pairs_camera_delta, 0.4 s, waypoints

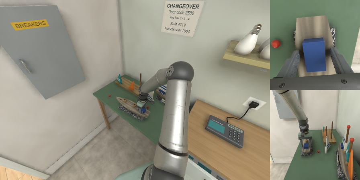R 63 168 894, 0 75 66, -56 55 -62, 60. Head -19 41. Camera 1607, 0 -75 -66

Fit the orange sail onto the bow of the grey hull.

position x=-7 y=-69 z=-28 rotation rx=+2.5 ry=-1.1 rz=+3.1 | head pan=-0.1 tilt=+0.0
